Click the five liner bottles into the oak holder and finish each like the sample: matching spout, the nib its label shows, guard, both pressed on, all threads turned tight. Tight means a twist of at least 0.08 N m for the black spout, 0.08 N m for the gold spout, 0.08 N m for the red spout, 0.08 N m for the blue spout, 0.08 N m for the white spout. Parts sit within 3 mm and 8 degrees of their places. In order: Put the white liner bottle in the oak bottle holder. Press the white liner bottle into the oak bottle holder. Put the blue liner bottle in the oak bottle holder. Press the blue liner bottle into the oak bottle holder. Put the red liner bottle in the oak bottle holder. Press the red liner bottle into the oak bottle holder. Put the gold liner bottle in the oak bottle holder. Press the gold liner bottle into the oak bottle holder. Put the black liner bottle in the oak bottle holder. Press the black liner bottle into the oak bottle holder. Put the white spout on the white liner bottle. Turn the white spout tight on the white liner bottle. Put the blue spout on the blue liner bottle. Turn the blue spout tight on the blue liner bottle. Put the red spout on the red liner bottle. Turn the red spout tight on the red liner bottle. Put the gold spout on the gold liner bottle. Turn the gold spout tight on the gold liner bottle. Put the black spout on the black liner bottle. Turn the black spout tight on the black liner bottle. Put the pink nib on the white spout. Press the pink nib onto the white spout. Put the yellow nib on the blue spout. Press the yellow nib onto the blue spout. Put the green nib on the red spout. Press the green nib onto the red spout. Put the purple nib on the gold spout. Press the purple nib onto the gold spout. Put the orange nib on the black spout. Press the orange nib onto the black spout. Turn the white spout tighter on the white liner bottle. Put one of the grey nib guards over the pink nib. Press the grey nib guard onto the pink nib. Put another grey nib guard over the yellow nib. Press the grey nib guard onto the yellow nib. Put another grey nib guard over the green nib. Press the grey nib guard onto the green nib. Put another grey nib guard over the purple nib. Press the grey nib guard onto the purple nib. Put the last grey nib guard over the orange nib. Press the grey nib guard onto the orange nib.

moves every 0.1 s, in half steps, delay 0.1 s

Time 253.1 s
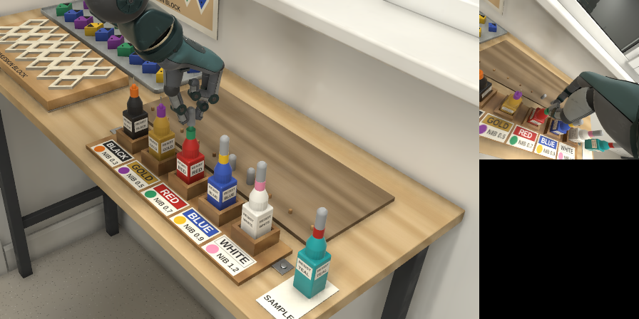C536 R488619441497600503586501551001t515534624i516557626m507544564e435486400

Rt501504499i501496499
R500500500t500499500i500499500
Rt500498500i500502500
Rt500496500i499504500
Rt500494500i499508499m500500502
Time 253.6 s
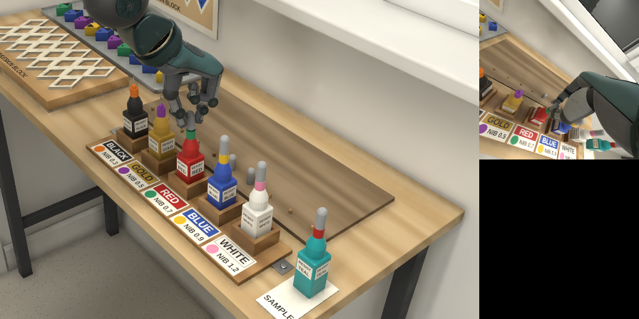C536 R488619441498600503586501551005t515532624i516559626m507544564e435487401

Rm500499505
Rt501498500i500504500m500500504
Rm500500507
R502488500t500501500
R504466503498498500500m500500505
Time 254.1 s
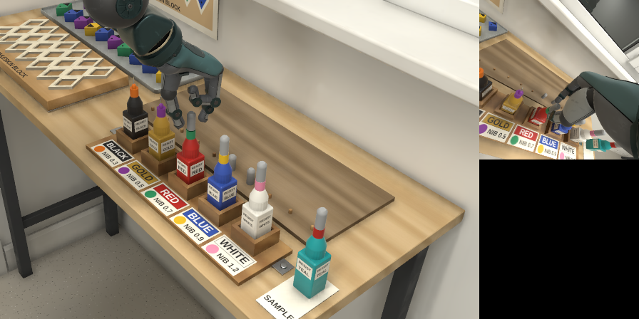C536 R488618441498600503586501551012t515528624i515566626m507543571e435486400

R511462508496496499500
R520478515494492499500
R520500515494492499500
R511516508
R500526500
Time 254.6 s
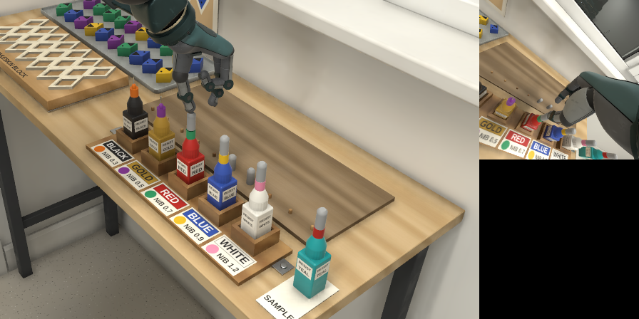C536 R492614443498600499583502555012t515527624i515566626m507544574e434485400

R494536497
R496542497
R498542498t501500501
hold
R498540498500498498500
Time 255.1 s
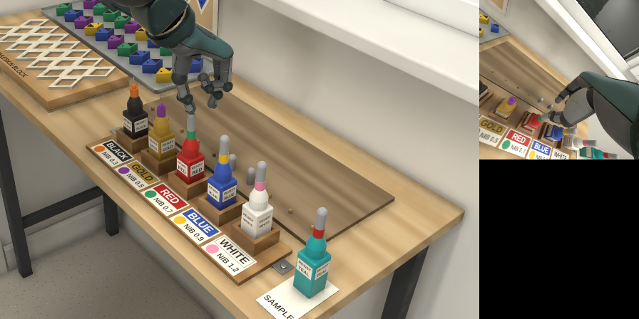C536 R491614443498600499583503555010t515529623i515566626m507544574e434485400

Rt501499502
Rt501498502
R498528498
R500504498
R506490499501498496500
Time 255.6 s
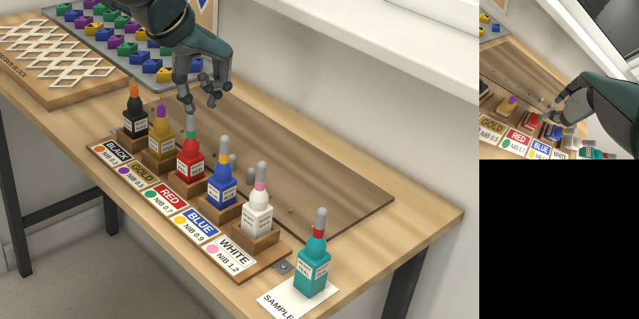C536 R491614443497600498583503556010t515529624i515566626m507544574e434485400

R516484500499496494500t501497501
R528494502497492491500t500500499
R542524506493488491500
R555552508490484488500
R564566508486480486500
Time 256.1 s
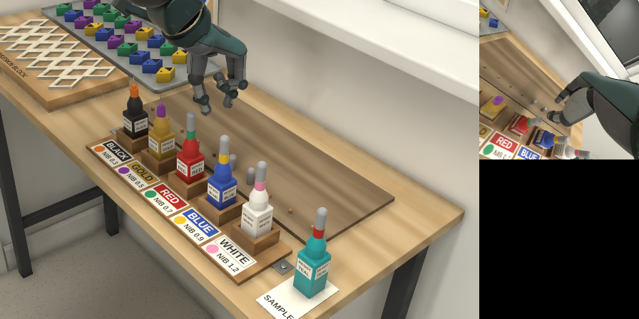C536 R502620444506599492576500565012t516528624i515566626m507544574e438490401

R560572505488480486500
R548578505490484488500
R532576503493490493500
R516568500
R506546501
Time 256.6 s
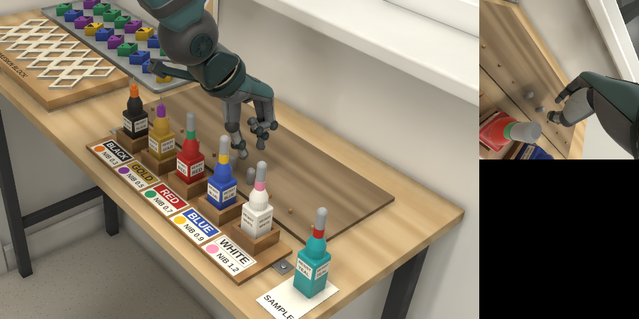C536 R512637445514598486569501572012t516528624i515566626m507544574e449508406

R500520500500500498500
hold
hold
hold
R502508500503510509500
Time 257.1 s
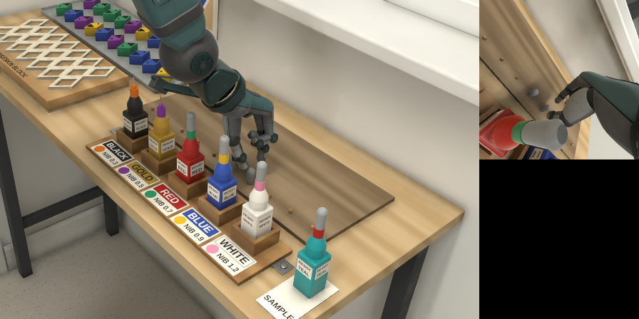C536 R512640445514598486570500572012t516528624i515566626m507544574e450511406

R502518500507522517500
R502522498509528522500
R502522498509528522500
R502520498507526519500
R502518498505522517500t499504500i500494500
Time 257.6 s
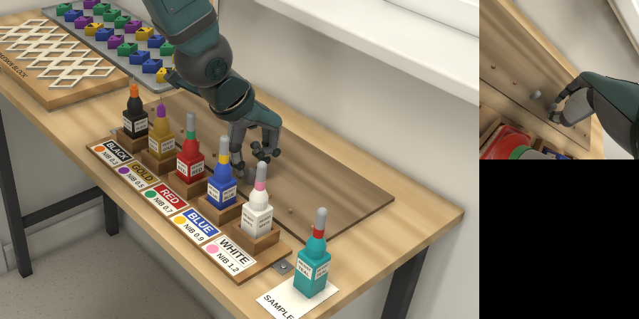C536 R511645445492599493584510553011t516528624i515565626m507544574e452515406

R502512498502514510500
R502506500t500504500i501494499
Rt500504500i501493499
hold
Rt500501500i500501500
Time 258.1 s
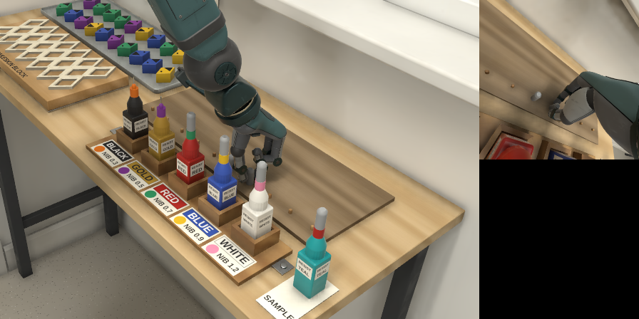C536 R512647445489599494586513550003t515533624i516558626m507544574e453517406

Rt500503499i500498499
R498494500t501507498i501493498m500500497
R494470501i501492498
R485442504500498498500i501492497m500500497
R460422510503494496500t500507498i501492497m500500497
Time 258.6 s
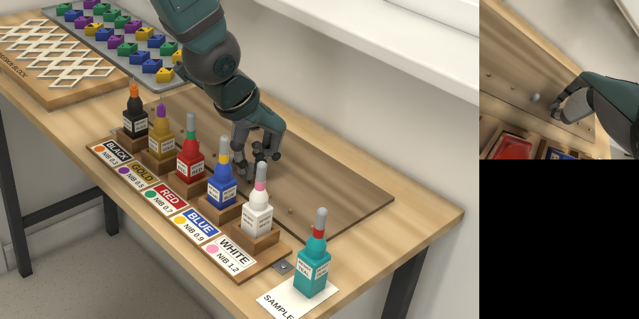C536 R510641445490599494586512550001t515534624i516557625m507544571e451511406

R434414518503490494500m500500497
R413418523503486494500t501507498i501493498m500500497
R401426525505484493500m500500497
R399434525505484493500
R403442526505484495500m500500497
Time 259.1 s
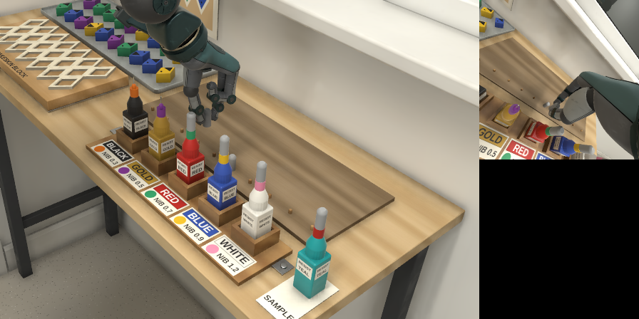C536 R488620451497600497579504561001t515534624i516557625m507544566e435489405

R422458522503486496500
R443476518502490498500
R470490512m500501498
R487498506500498500500
hold
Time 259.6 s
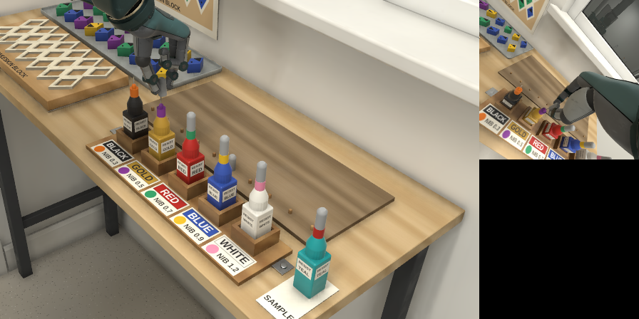C536 R476613454500600499574501567002t515534624i516557625m507545563e427483405

hold
hold
hold
R500502500505510505500
R500504502511518508500
R500512500509514505500
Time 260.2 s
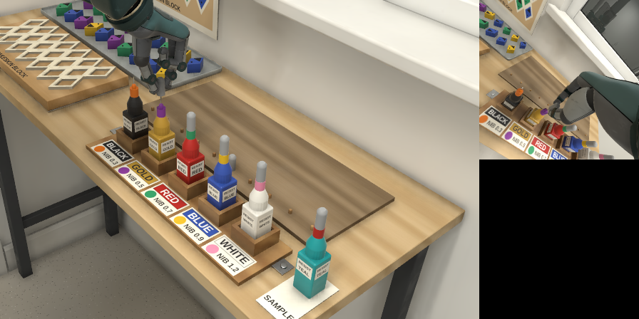C536 R475614455497600504579500561002t515534624i516557625m507545563e427483406

R500520500
R500524500
R500520500
R500514498
R500510498t500505499i501494498
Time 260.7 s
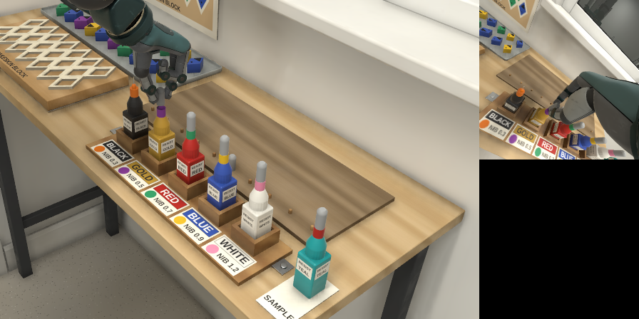C536 R475619455496600505580500560002t515534624i516557625m507545563e430486408

Rt500502500i500498500
R500498500t500499500i500501500
Rt500497500i499503500
Rt500495500i499505500
hold
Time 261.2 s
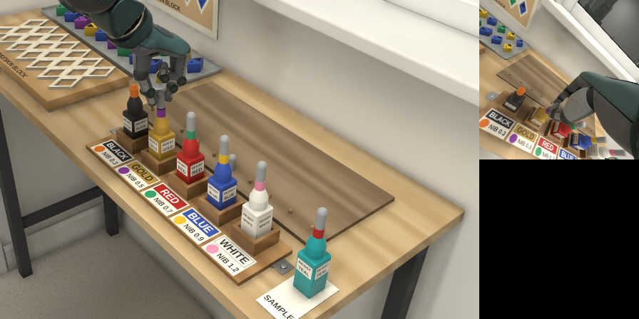C536 R475619455496600505580500560008t515530624i515561626m507545563e430487408

Rt501498500i500504500m500500502
Rt500499500i500503500m500500504
R502496500m500499505
R504478503498498500500m499499508
R507460507496496497500
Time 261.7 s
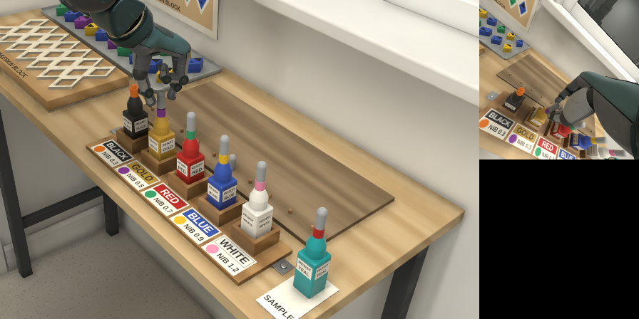C536 R476617455496600504579500561011t515529624i515565626m507544569e429485407

R514468514492490497500m499500505
R519488521490486497500m500500502
R514510516492488497500m500500502
R503524505
R496530497
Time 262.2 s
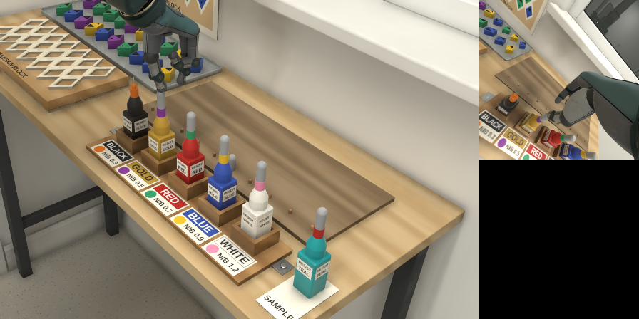C536 R479614458499600499574502567011t515528624i515565626m506544574e428485407

R495542495
R499542496
R499542496t500498502
hold
Rt500496503
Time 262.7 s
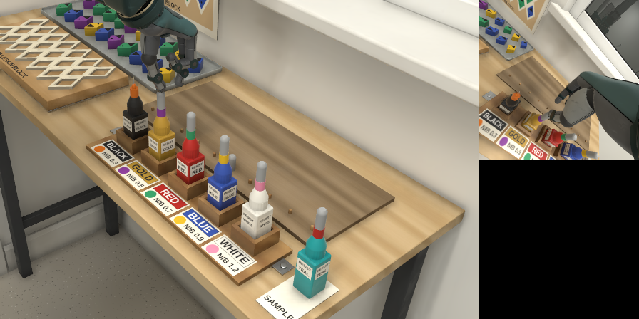C536 R478614458498600498574502567008t515532623i515565626m506544574e428485408

R501538496t500495503
R503516496t500494503
R505496497t500493503
R515488494500504500500
R526488492500506500500t500496501
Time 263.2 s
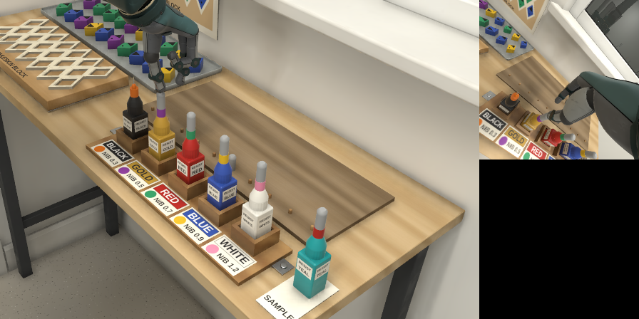C536 R480613458497600498574504567014t515525626i515565626m506544574e428484406

R544510491500508502500t500502499
R561540487497510504500t500503498
R577560486495512505500
R584570482495512507500t500501499
R578574482495512505500
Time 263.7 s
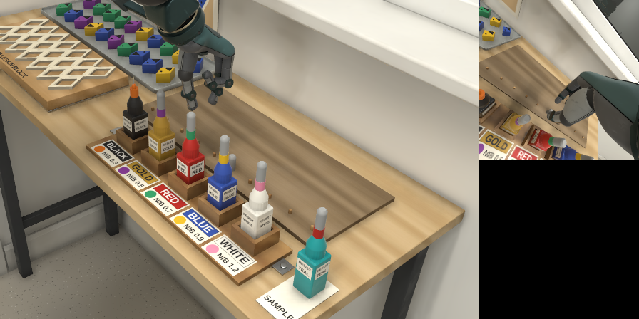C536 R496624454493600495580509559011t515528624i515565626m506544574e439496408

R565574486497510504500
R542566490498506502500
R521552493
R509530497
R502510498
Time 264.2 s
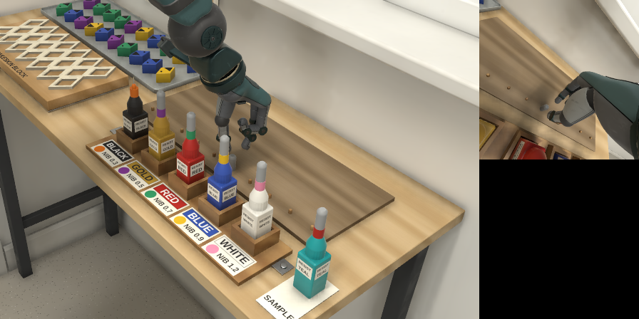C536 R506639452490599493583512555011t515528624i515565626m506544574e448510409

R500502498500500500500
hold
hold
R493514507500498500500
R488528512
R491534509500498500500
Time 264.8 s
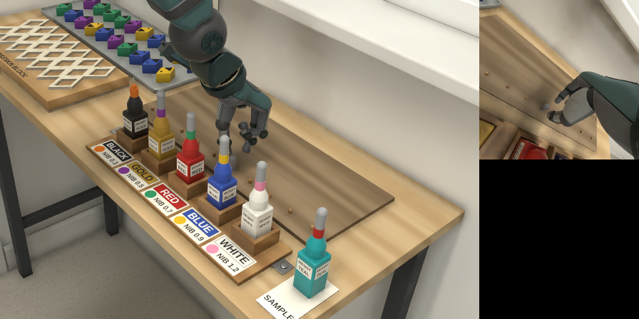C536 R505641453490599493582512556011t515528624i515565626m506544574e448513410

R497530504t500505500i500494500
R500520502
Ri501493500
R500502500t500504500i501493500
Rt500504500i501493500
